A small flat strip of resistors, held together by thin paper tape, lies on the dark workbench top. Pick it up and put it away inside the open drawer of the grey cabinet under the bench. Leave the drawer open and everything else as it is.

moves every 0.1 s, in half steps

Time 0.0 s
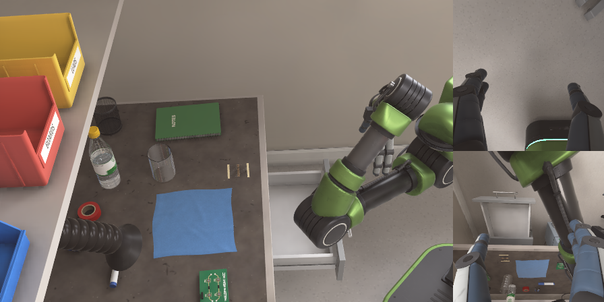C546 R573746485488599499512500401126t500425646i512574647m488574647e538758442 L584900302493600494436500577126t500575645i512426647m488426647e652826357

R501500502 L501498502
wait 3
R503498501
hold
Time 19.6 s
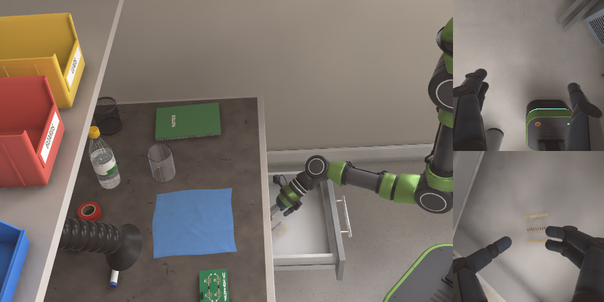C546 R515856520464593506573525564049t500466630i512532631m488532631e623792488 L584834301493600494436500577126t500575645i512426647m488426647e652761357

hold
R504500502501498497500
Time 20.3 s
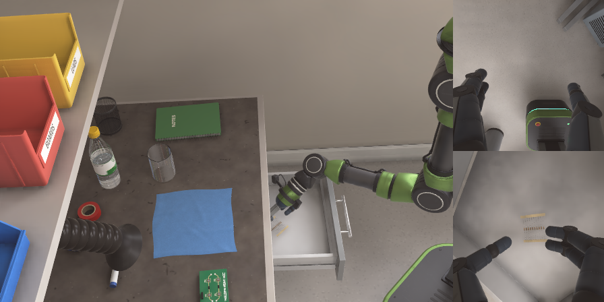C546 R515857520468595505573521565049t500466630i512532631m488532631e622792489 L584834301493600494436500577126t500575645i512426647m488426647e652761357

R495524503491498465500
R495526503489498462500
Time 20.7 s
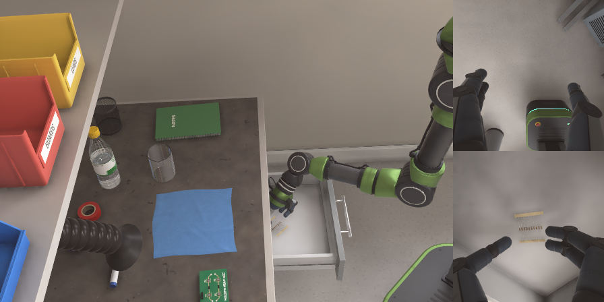C546 R515862521489599499575509565049t500466630i512533631m488532631e611792494 L584834301493600494436500577126t500575645i512426647m488426647e652761357

R499536503493498476500
R501538502
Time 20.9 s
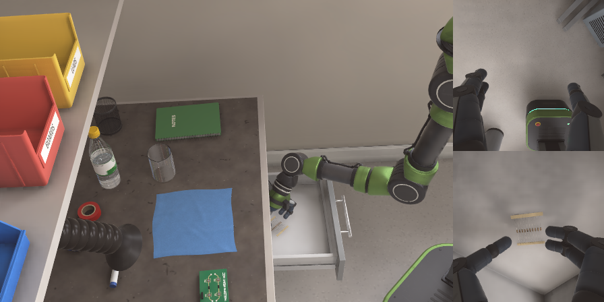C546 R515866521496600497575505566049t500466630i512533631m488532631e607792496 L584834302493600494436500577126t500575645i512426647m488426647e652761357

R500536500
R500530500
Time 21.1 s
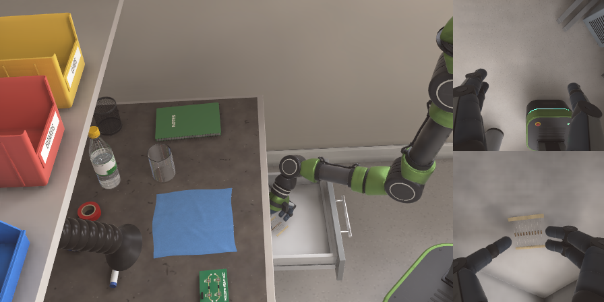C546 R515869521497600497575504566049t500466630i512533631m488532631e605791497 L584834302493600494436500577126t500575645i512426647m488426647e652761357

R500528500
R503526501
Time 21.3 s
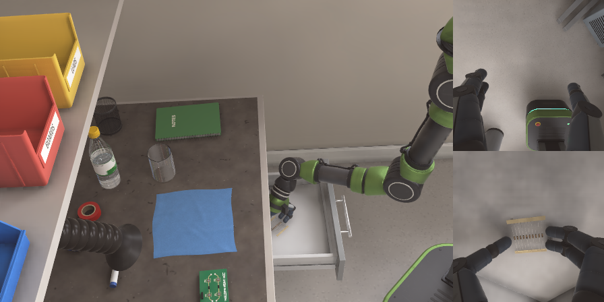C546 R515871521497600497575504566049t500466630i512532631m488532631e604791498 L584834302493600494436500577126t500575645i512426647m488426647e652761357

R503520501
hold
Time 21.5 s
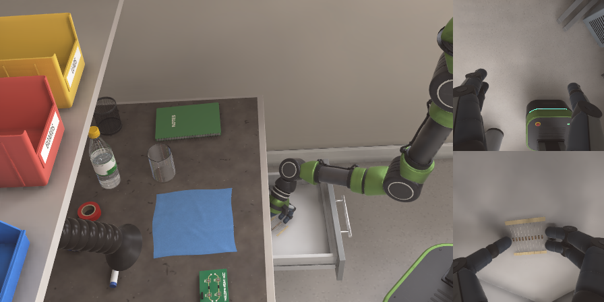C546 R515872521497600497575504566048t500466630i512532630m488532630e604791498 L584834301493600494436500577126t500575645i512426647m488426647e652761357

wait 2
Rt500503499i500497501m500497501
Rt500505500i500495501m500495501
